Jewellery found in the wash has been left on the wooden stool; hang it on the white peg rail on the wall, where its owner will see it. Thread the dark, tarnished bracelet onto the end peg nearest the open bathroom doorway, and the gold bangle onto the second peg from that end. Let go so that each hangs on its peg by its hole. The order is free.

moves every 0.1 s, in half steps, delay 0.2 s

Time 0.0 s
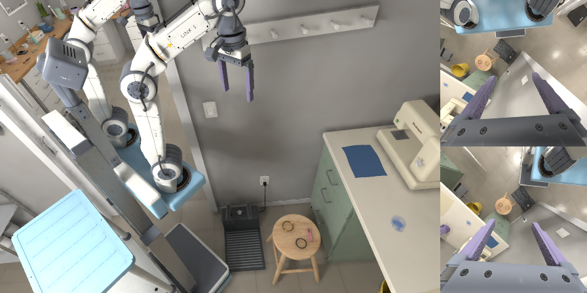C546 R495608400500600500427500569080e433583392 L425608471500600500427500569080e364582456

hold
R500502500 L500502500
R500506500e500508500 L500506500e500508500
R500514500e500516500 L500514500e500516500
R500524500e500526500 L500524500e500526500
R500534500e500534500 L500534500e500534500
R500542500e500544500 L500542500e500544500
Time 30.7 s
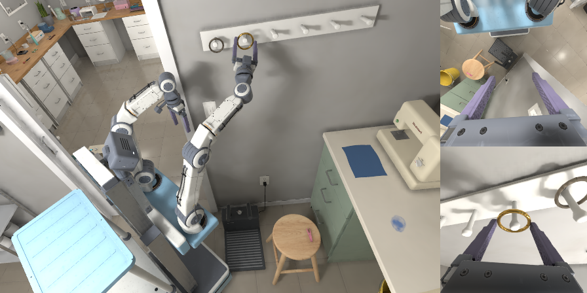C546 R507620513512461591406466498073e450678412 L425698472500600500427500569080e364672456

R499522530
R498514517
R498506508500500500510
hold
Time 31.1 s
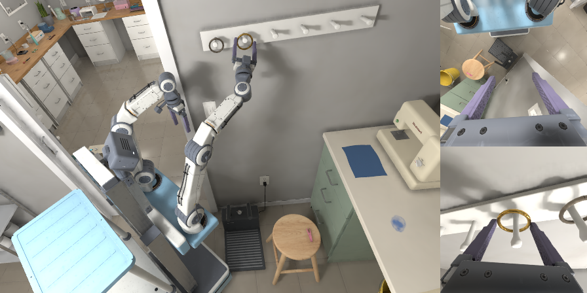C546 R507624519512461591406466497073e451679415 L425698472500600500427500569080e364672456

hold
hold
hold
hold
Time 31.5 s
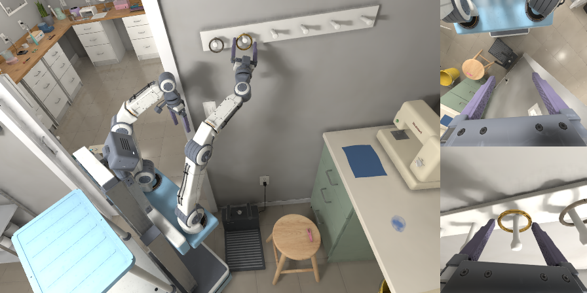C546 R507624519512461591406466497080e451680415 L425698472500600500427500569080e364672456

R499504484
R498508468
R496516445
R494522429
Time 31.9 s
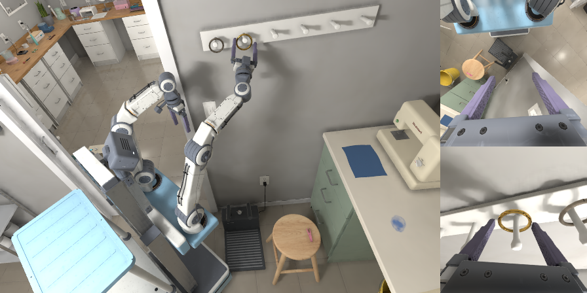C546 R507625517512461591406466498080e450679413 L425698472500600500427500569080e364672456

R494532411
R495536400
R497538401
R497536410
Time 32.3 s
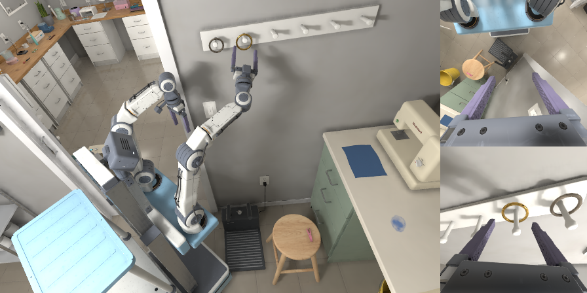C546 R506629504512461591406466498080e442674403 L425698472500600500427500569080e364672456

R498530430
R498522448
R499512470
hold
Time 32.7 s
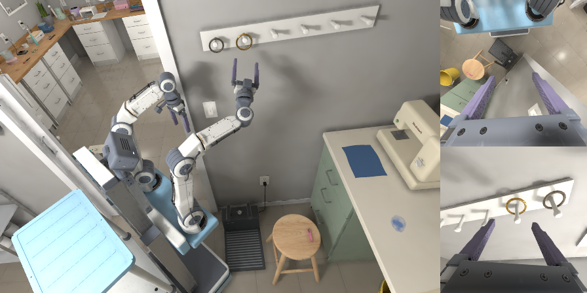C546 R506634491512461591406466498080e436673397 L425698472500600500427500569080e364672456

hold
hold
R500500500
hold
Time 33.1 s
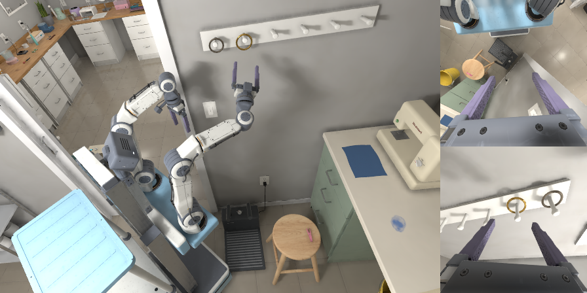C546 R506635489512461591406466498080e435673396 L425698472500600500427500569080e364672456

hold
hold
hold
hold
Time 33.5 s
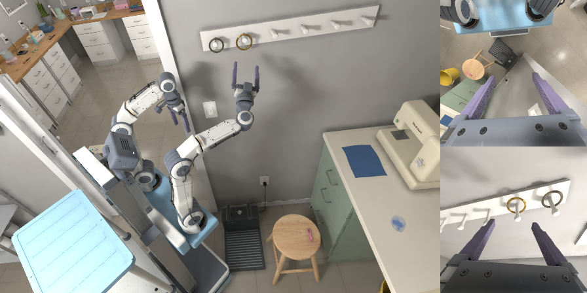C546 R506635489512461591406466498080e435673396 L425698472500600500427500569080e364672456

hold
hold
hold
hold
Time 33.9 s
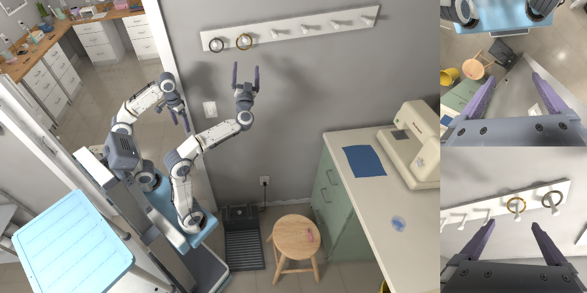C546 R506635489512461591406466498080e435673396 L425698472500600500427500569080e364672456

hold
hold
hold
hold
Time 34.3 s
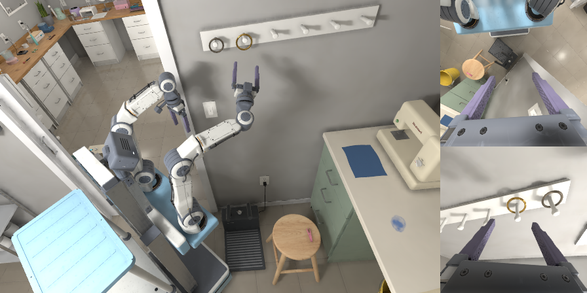C546 R506635489512461591406466498080e435673396 L425698472500600500427500569080e364672456

done
